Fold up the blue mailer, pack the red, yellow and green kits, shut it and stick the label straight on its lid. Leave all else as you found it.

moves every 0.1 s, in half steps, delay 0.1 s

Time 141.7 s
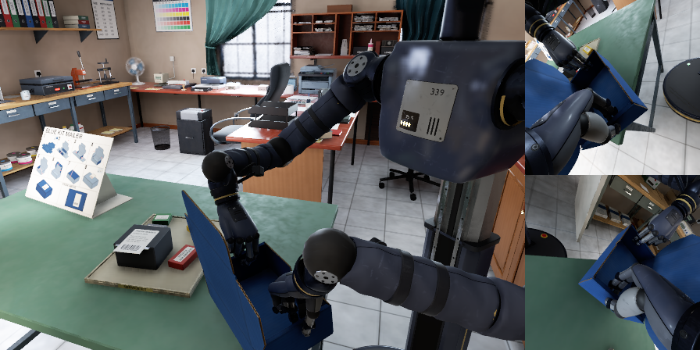C522 R487622425494599509553510416005t515538623i523559625m506558625r490543556l478542551e513584507 L515623373504599491540490409005t515464624i524444626m507445626r490457556l478458551e595588341

L501498503 B500500454
B500500447
B500500441
R499500502 B500500436
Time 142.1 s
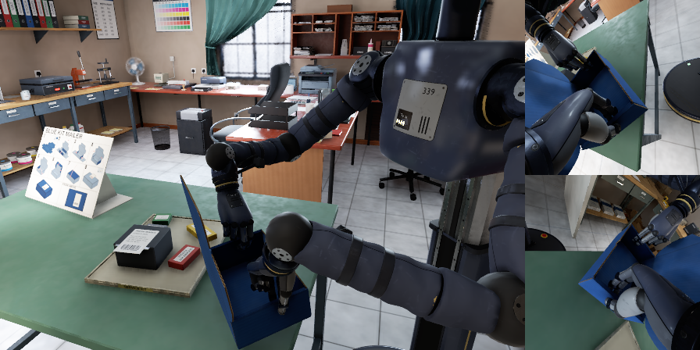C522 R486622445496599509540510409005t515538623i523559625m506558625r490543556l478542551e523584521 L505622389503599490525490404005t515464624i524444626m507445626r490457556l478458551e579588344

B500500431
B500500426
L502498501 B500500422
B500500419
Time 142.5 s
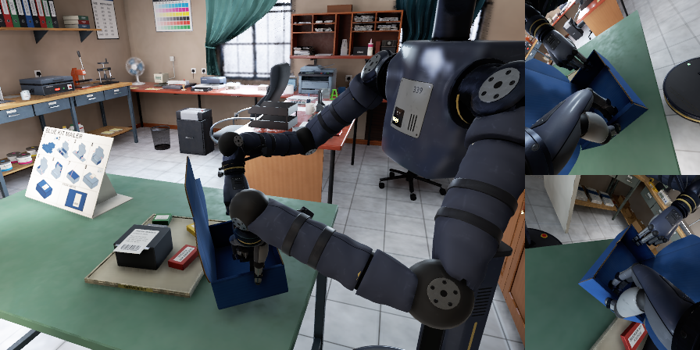C522 R487622472498599510519510402005t515538623i523559625m506558625r490543556l478542551e541584539 L495622413501599490504490401005t515464624i524444626m507445626r490457556l478458551e557588354

R501500503 B500500417
L500500500 B500500416
B500500415
B500500415
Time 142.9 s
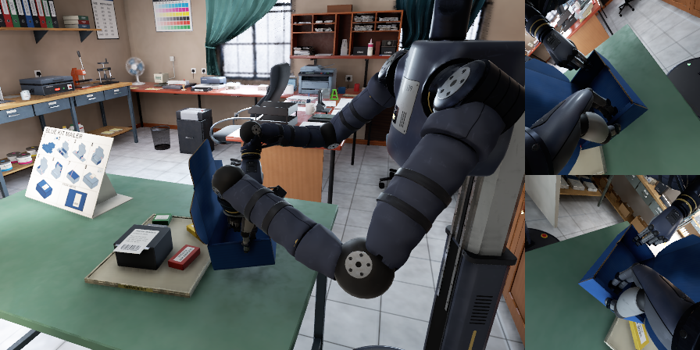C522 R497622502500599510495510401005t515538623i523559625m506558625r490543556l478542551e565584554 L489622443498599490480490403005t515464624i524444626m507445626r490457556l478458551e536588370

B500500415
B500500417
B500500419
B500500423
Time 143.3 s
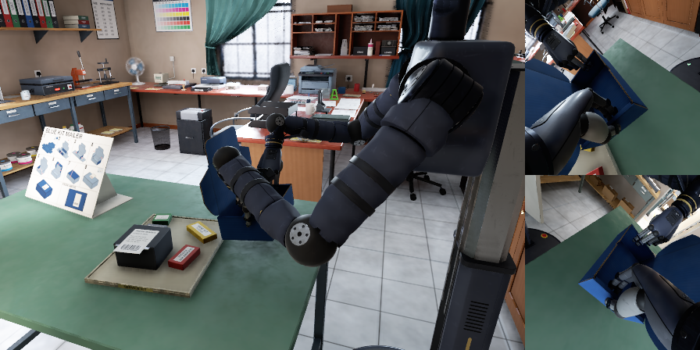C522 R514622529503599510471510405005t515538623i523559625m506558625r490543556l478542551e593584562 L492622474496599491456490411005t515464624i524444626m507445626r490457556l478458551e519588392

B500500427
B500500432
B500500436
B500500442
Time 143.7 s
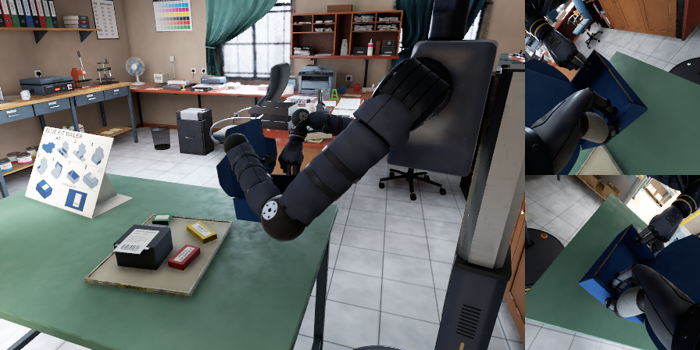C522 R533622547505599509452510413005t515538623i523559625m506558625r490543556l478542551e616584563 L500622498494599492439490422005t515464624i524444626m507445626r490457556l478458551e509588412

B500500449
L499500497 B500500456
R499498497 B500500462
B500500470
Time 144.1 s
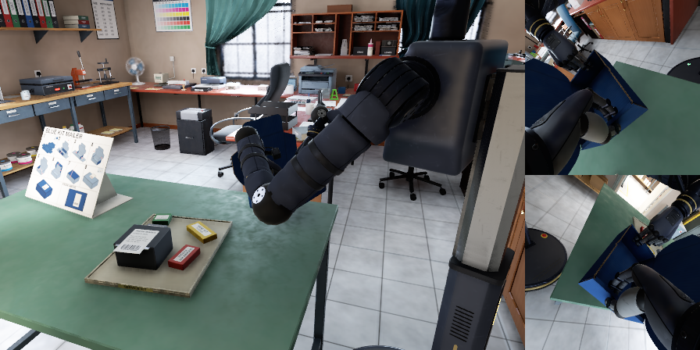C522 R547622557506599508440510421005t515538623i523559625m506558625r490543556l478542551e632584562 L507622513493599493429490431005t515464624i524444626m507445626r490457556l478458551e505588426

L499500497 B500500478
R498500499 B500500486
L497500497
hold
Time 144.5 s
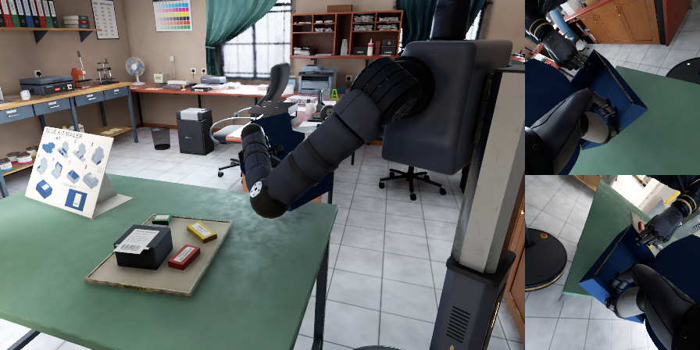C522 R552622560506599508436510423005t515538623i523559625m506558625r490543556l478542551e637584560 L510622517492599493425490434005t515464624i524444626m507445626r490457556l478458551e504588431

hold
R500498500
hold
hold
R500512500 L500512500
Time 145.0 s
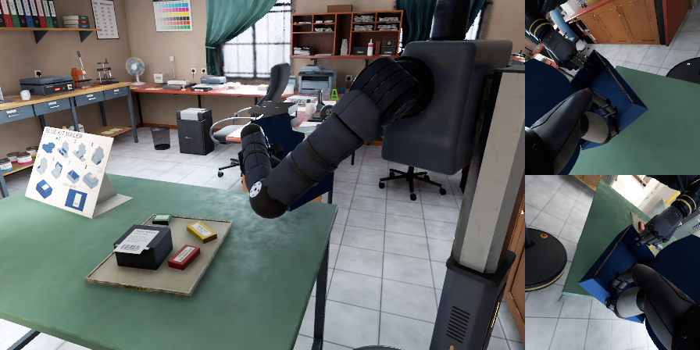C522 R552622560506599508437510423005t515538623i523559625m506558625r490543556l478542551e637584561 L510622517492599493426490434005t515464624i524444626m507445626r490457556l478458551e504588431

R500528500 L500528500
R501546498 L501546498
R500554500 L501554498
R500550500 L500550500m499507497
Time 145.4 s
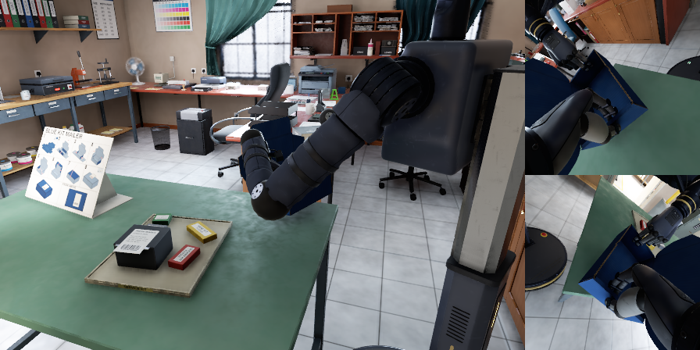C522 R551629560506599508437510423005t515538623i523559625m506558625r490543556l478542551e637586558 L510629517493599493426490434005t515464624i524444626m507445626r490457556l478458551e506590430

R500540500 L500540500
R501528498 L500526500
R500516500 L501516498
hold
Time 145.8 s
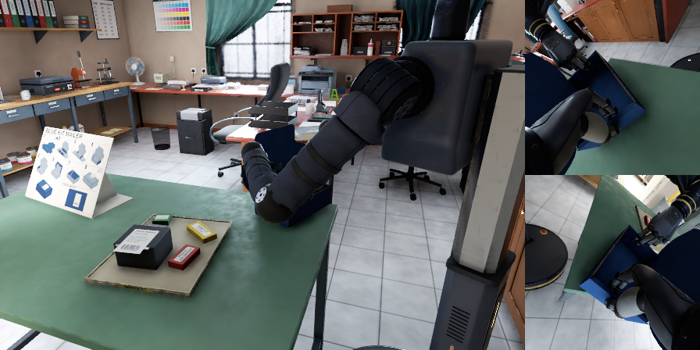C522 R551637560506599508437510423005t515538624i523559625m506557624r490543556l478542551e637588557 L510637517492599493426490434005t515464624i524444626m506445625r490457556l478458551e508591430

R502504501 L500504500
hold
hold
R496502498 L498502495
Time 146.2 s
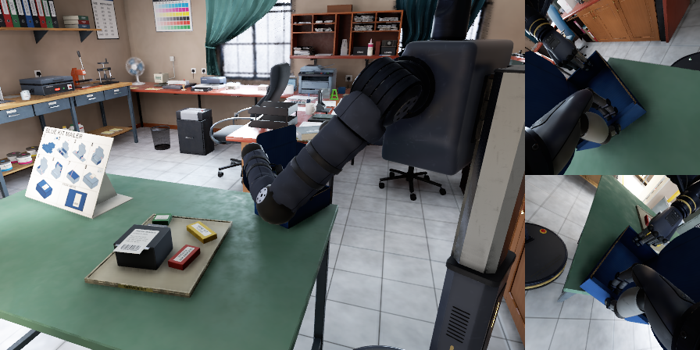C522 R551637560506599508437510423005t515538624i523559625m506557624r490543556l478542551e637588557 L510637517492599493426490434005t515465624i524444626m506446625r490457556l478458551e508591430

R490500493498498499500 L493500490498498499500
R480496486500494500500 L487498481498494499500
R471494481500492500500 L480496471500492500500
R465494475501492498500 L477496463500492500500
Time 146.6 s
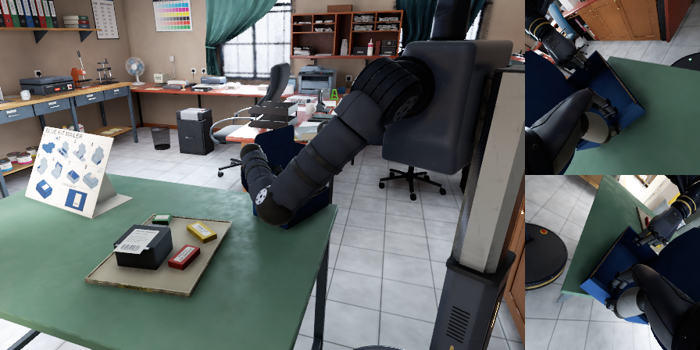C522 R548637557505599508439510421005t515538624i523558625m506557624r490543556l478542551e633588556 L508637513492599493428490431005t515464624i524444626m506445625r490457556l478458551e507591426

R461498474501492498500 L477498459500492500500
R464500477500492500500 L479502464500492500500
R473502481500492500500 L482504472498494499500
R482504487 L489504482498496499500
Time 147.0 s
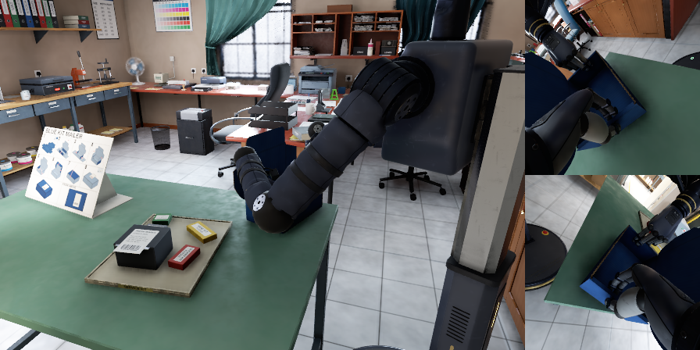C522 R541637552506599509444511418005t515538624i523559625m506557624r490543556l478542551e625588555 L503637506493599493432490427005t515464624i524444626m506445625r490457556l478458551e506590418

R488504492500498500500 L494504489
L498504495500498500500
L499502497
hold
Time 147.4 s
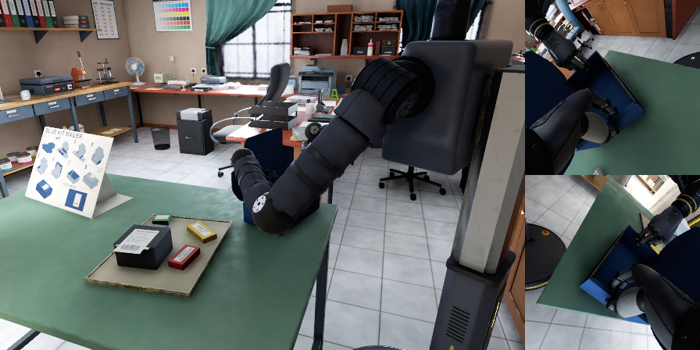C522 R539637551505599509445510417006t515537624i523559625m506557624r490543556l478542551e624588554 L502637504493600493433490426006t515465624i524444626m506445625r490457556l478458551e506590417

hold
Rt500507498i500496499m500497499 Lt501491497i499505498m500503499
Rt500501500i500500501m500499500 Lt500499500i500500501m500501500
Rt500499500i500502500m500501500 Lt500501500i500498500m500498500
R500502500t500497500i500503500m500503500 Lt500503500i500497500m500497500
Rt500497500i500504500m500504500 Lt500504500i500495500m500496500
Rt500491500i500508500m500509500r500499502l500499501 Lt500508500i501489500m500490500r500501502l500501501
Rt500491500m500509501r500498506l501497503 Lt500509500i500489499m500488500r500502506l501503503
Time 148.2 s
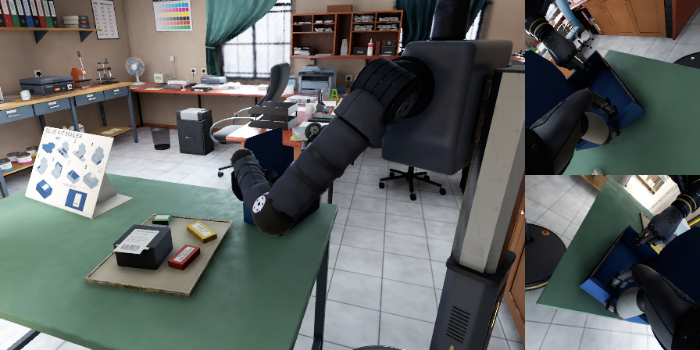C522 R539637551506599509445511417013t515534624i523563625m506561624r490543556l478542551e624588554 L502638504493599492433490426014t515469624i524439626m506441626r490457556l478458551e506590417

Rt500492500r500498506l500498504 Lt500506500i499493499m500491500r500501504l500501504
Rr500497504l501499506 Lr500503504l500501503
Ri500501500r500500504 Lr500501505l500500505
Rl501499504
